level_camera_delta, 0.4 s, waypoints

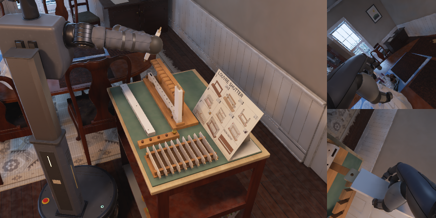R -95 891 1699, 80 55 -22, 18 13 97, 33, tips 14 14 124, 14 78 125, 7 45 62, -10 43 56, -22 42 50. L -822 698 1849, 2 94 35, -6 35 -94, 43, tips 15 -7 124, 15 -86 125, 6 -43 74, -10 -40 66, -22 -39 59. Base. Camera 1191, -1 63 78, 100 1 0

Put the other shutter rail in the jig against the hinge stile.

R447548510511469469485t502531493i504469492m500499501r500499500l500500500 L500500500500500500501t500500500i500500500m500500500r500500500l500500500 B500500500
